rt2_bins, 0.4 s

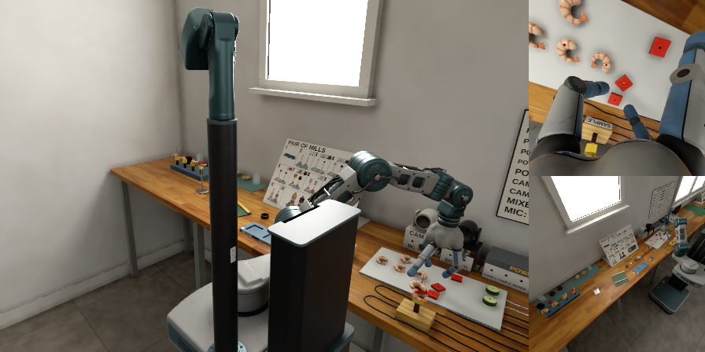R -274 -536 939, 1 1 -100, -95 33 -1, 42, tips 0 -30 157, 124 0 138, 0 31 157, -124 0 138. Base. Camera -510 521 1558, 66 -68 -33, -71 -70 2

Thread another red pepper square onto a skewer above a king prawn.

0 119 123 113 128 128 113 188 128 128 128 128 128 128 128 128 128 128 128 128 128 128 128
